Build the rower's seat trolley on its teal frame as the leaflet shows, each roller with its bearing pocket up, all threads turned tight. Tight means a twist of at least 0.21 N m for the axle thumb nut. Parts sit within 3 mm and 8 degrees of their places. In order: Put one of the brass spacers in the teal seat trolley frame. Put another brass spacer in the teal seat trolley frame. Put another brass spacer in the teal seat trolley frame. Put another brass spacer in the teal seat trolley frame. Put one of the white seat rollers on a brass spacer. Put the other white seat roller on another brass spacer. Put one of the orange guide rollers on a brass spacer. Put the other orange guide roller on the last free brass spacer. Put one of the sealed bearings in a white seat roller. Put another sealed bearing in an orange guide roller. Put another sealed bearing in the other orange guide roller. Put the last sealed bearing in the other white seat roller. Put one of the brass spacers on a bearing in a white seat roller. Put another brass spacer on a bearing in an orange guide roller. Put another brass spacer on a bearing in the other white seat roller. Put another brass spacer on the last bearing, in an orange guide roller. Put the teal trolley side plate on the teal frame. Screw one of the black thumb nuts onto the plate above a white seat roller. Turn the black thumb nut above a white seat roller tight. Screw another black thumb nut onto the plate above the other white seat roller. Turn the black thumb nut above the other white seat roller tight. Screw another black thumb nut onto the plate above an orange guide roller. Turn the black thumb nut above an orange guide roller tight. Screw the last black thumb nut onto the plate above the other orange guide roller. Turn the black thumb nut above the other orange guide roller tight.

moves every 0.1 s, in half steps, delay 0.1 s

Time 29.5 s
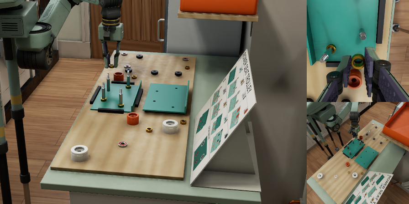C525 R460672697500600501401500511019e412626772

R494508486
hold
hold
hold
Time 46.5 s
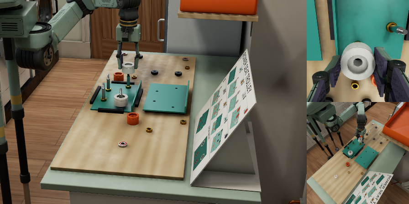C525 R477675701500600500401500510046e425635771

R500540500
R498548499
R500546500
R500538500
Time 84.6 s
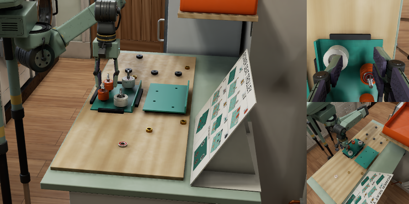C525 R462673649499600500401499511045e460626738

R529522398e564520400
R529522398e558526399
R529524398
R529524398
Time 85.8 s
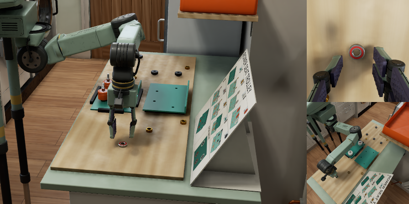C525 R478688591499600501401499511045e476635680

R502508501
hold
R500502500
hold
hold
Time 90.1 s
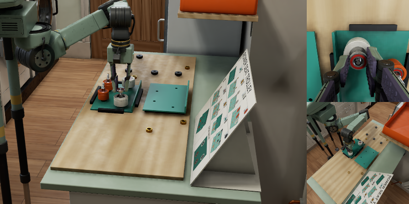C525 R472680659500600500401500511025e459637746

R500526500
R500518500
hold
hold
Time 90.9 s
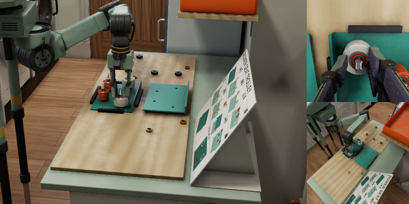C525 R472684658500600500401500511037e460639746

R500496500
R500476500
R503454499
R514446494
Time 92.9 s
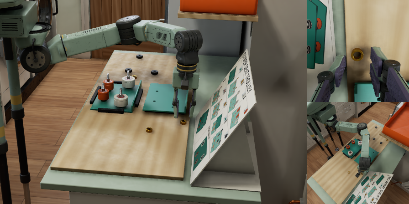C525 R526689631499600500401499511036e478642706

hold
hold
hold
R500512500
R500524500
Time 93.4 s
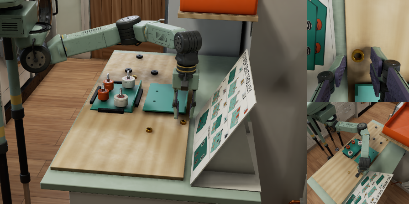C525 R526689631500600500401500511036e478643706

R500526500
R500520500498500499474
R500514500
hold
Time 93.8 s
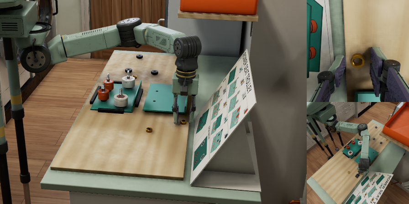C525 R526694631500600499401500511034e479645707

R500502500
hold
hold
hold
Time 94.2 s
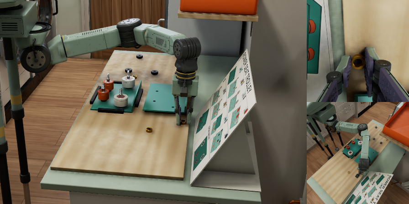C525 R526695631500600499401500511019e479645707

hold
R494476503
R484452509
R459446521
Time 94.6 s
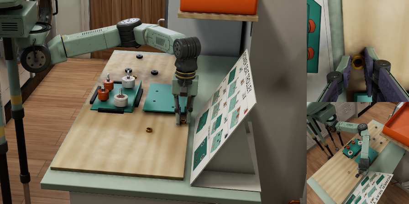C525 R525691631500600499401500511019e478643708

R436454532502500501500
R422462540
R414466543e475486564
R413468545
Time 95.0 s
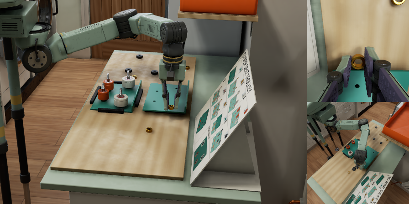C525 R511682638501600500401501511019e473638721

R413470545
R412470542
R411470544
R413474545
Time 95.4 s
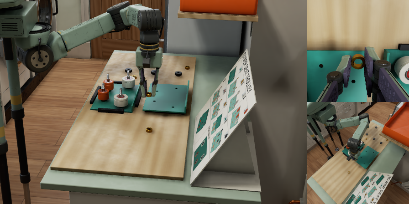C525 R492675648501600500401501511019e466634734

R414480543
R426490538
R442500528
R467506516
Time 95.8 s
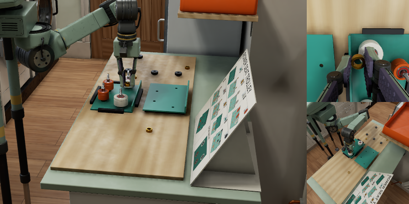C525 R475672657501600500401501511019e459633744

R487508507501500503500
hold
hold
R500502500
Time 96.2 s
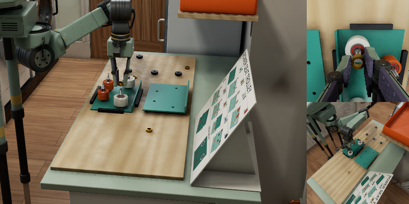C525 R472673658500600500401500511019e459633745

hold
R500500500
hold
R500508500
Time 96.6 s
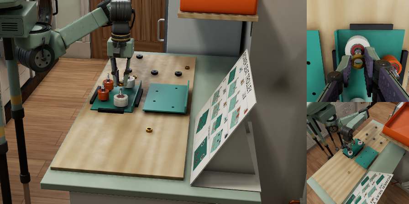C525 R472673658500600500401500511019e459634745

R500522500
R500532500
R500532500
R500530500
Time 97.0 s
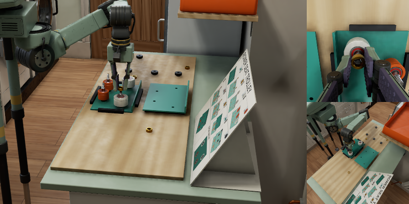C525 R472679658500600500401500511019e459636746

R500528500
R500522500
R500510500
hold
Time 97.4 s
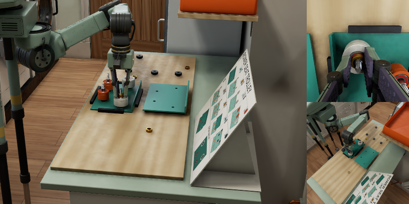C525 R472683658500600500401500511019e460638746

hold
R500500500500500500510
hold
hold
hold
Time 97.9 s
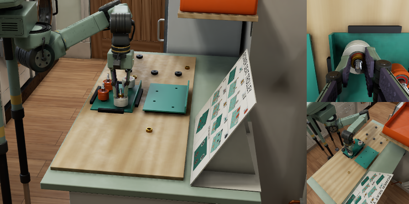C525 R472683658500600500401500511027e460638746

hold
hold
R500486500
R500464500
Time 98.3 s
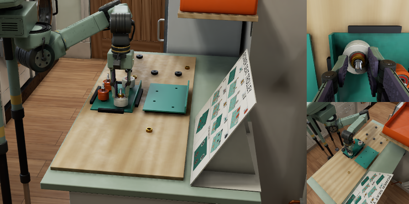C525 R472682658500600500401500511029e459638746

R505448491500500500508
R514450478
R525468457
R539490435
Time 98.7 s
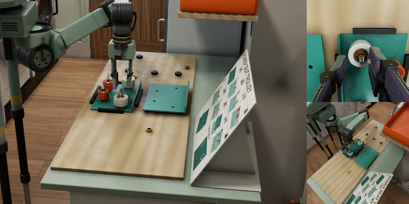C525 R475673654500600500401500511037e462632740

R548510421
R549524420
R546532421
R546534421
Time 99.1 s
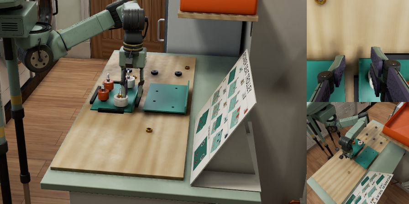C525 R485677636499600501401499511037e470632723

R548534421
R548534421
R542536429
R532536449
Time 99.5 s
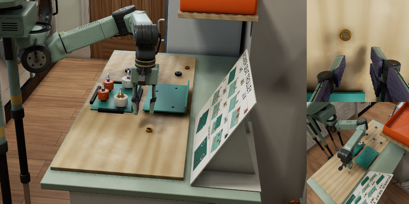C525 R495684620499600501401499511037e476635706

R520532467
R510522485
hold
R500504500
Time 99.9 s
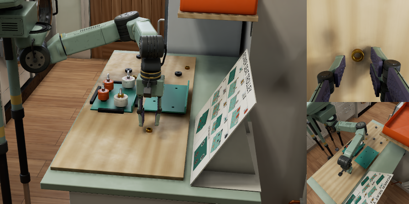C525 R498689615500600500401499511037e478638702

hold
hold
hold
R499512502
R499524502
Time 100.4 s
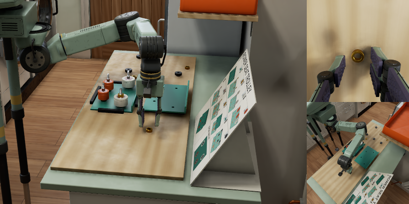C525 R498689615500600500401500511037e478638703

R502526501498500499500
R501520498498500499473
R500512500
R500506500
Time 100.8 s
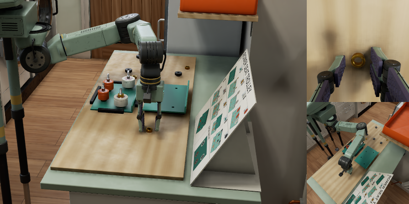C525 R498694615500600499401500511036e478640704

hold
hold
hold
hold
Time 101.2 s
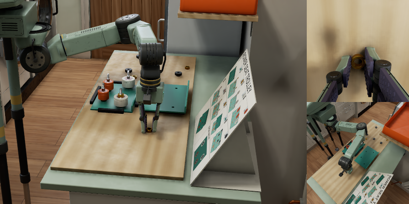C525 R498695615500600499401500511019e478641704

hold
R497476505
R490454515
R472446535
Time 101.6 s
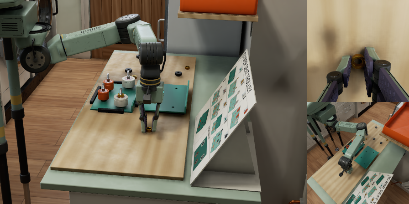C525 R497691616500600499401500511019e477638705

R457450552e484480552
R447456567
R444462572
R442464576
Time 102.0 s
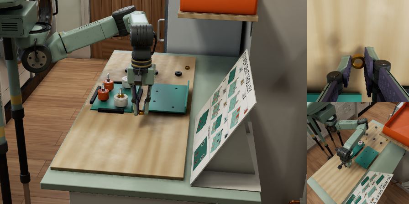C525 R488681628501600499401501511019e472634719

R443466574
R443468574
R442472576
R441480577
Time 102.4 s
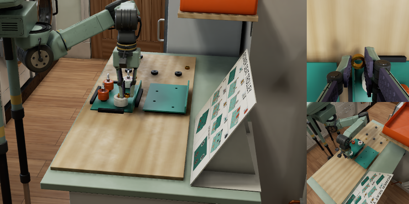C525 R475674644501600499401501511019e464631735

R439490576
R439496576504500502500
R442500576
R449502566
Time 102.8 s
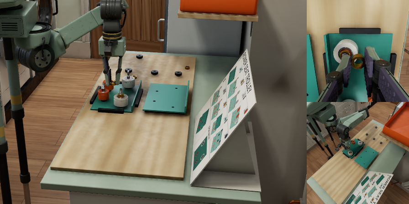C525 R462672661501600500401501511019e454633751

R463504548e455506546
R479508527e463490528
R490508511e475482514
hold
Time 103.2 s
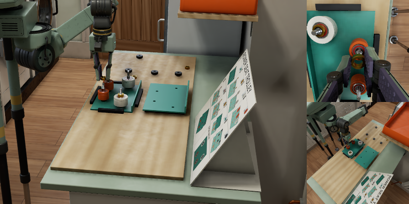C525 R456673670501600500401501511019e446632757

R500502500
hold
hold
R502514501
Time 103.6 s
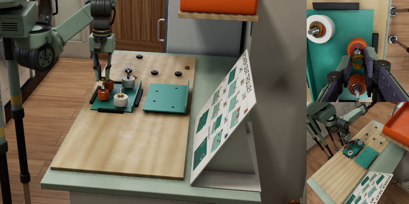C525 R456673670500600500401500511019e446632757

R504530502497500501500
R504534502
R500532500
R500528500
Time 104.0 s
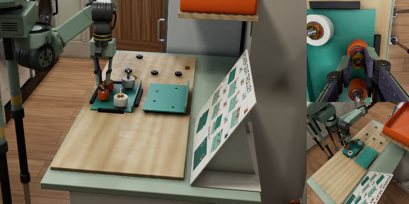C525 R456679670500600499401500511019e446636759

R500524500
R500516500
hold
hold
